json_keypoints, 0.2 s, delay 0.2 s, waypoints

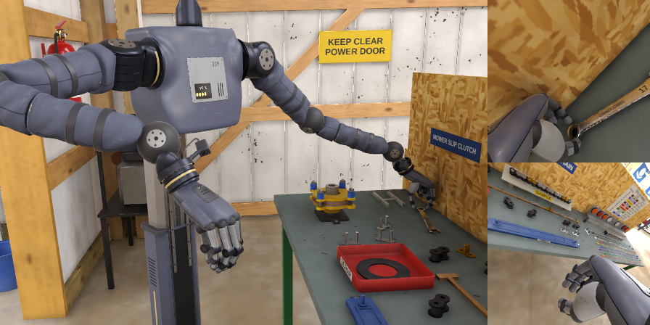R 493 -299 221, -1 0 -100, 96 27 -1, 17, tips 15 31 125, 21 63 126, 4 63 125, -12 63 122, -28 65 110. L 407 717 22, 0 0 -100, -80 -60 0, 16, tips 16 -26 124, 15 -69 125, 6 -45 63, -10 -43 56, -22 -42 51. Base. Camera 1009 -724 553, -70 67 -24, 69 72 -3
{"right": {"points": [494.2, -298.5, 341.3, 475.1, -303.8, 221.5, 511.1, -293.8, 221.1], "thumb": [14.9, 30.8, 124.6], "index": [21.2, 63.2, 125.6], "middle": [4.3, 63.0, 125.1], "ring": [-12.3, 63.3, 121.6], "little": [-27.7, 65.3, 109.6]}, "left": {"points": [406.7, 716.7, 142.0, 392.1, 705.6, 22.0, 421.2, 727.6, 22.0], "thumb": [15.7, -25.5, 124.0], "index": [15.3, -68.8, 124.9], "middle": [6.3, -45.2, 62.7], "ring": [-9.9, -42.8, 56.1], "little": [-22.1, -41.9, 50.9]}, "base": [0.0, 0.0, 0.000]}

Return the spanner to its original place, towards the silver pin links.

{"right": {"points": [493.2, -300.0, 341.6, 475.1, -304.8, 221.7, 510.1, -294.9, 221.5], "thumb": [14.7, 30.8, 124.4], "index": [21.1, 63.0, 125.6], "middle": [4.1, 63.0, 125.7], "ring": [-12.3, 63.9, 121.3]}, "left": {"points": [406.8, 716.7, 184.0, 389.6, 703.7, 64.1, 423.7, 729.6, 64.0], "thumb": [15.8, -20.4, 124.0], "index": [15.4, -73.3, 124.8], "middle": [6.3, -43.6, 73.4], "ring": [-9.9, -41.2, 61.2], "little": [-21.3, -39.5, 56.9]}, "base": [-0.1, 0.0, 0.000]}
